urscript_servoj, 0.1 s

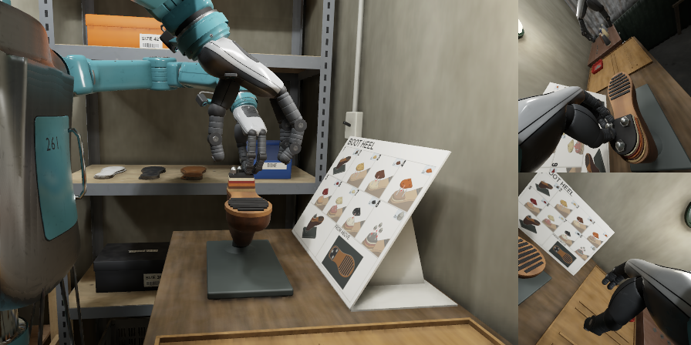R joints 107 63 -83 137 -111 91 -101, 415 -230 268, 0 0 -100, 100 -10 0, 69, tips 15 5 124, 21 89 126, 4 89 125. L joints 106 42 -102 100 109 -49 -20, 484 99 200, 0 1 -100, -29 96 1, 8, tips 15 -33 124, 24 -57 125, 6 -56 125. Torso joints 345. Base. Camera 308 -702 314, 24 96 -15, 97 -24 2
servoj([1.8625, 1.0918, -1.4559, 2.3964, -1.9375, 1.5856, -1.7624]) # right
rq_move(71) # right
set_thumb([0.015, 0.005, 0.124]) # right
set_index([0.021, 0.089, 0.126]) # right
set_middle([0.004, 0.089, 0.125]) # right
servoj([1.8531, 0.7254, -1.7806, 1.7532, 1.9013, -0.8528, -0.3575]) # left
rq_move(234) # left
set_thumb([0.015, -0.033, 0.124]) # left
set_index([0.024, -0.057, 0.125]) # left
set_middle([0.006, -0.056, 0.125]) # left
set_torso([0.345])
set_base([0.000, 0.000, 0.0000])

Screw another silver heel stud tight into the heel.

servoj([1.8654, 1.0936, -1.4532, 2.3966, -1.9327, 1.5868, -1.7644]) # right
set_thumb([0.016, 0.004, 0.124]) # right
set_middle([0.004, 0.088, 0.125]) # right
servoj([1.7113, 0.6263, -1.5898, 1.5158, 2.1029, -1.1649, -0.9362]) # left
rq_move(255) # left
set_thumb([0.015, -0.042, 0.122]) # left
set_index([0.023, -0.052, 0.123]) # left
set_middle([0.006, -0.054, 0.123]) # left
set_torso([0.344])
set_base([0.000, 0.000, 0.0004])
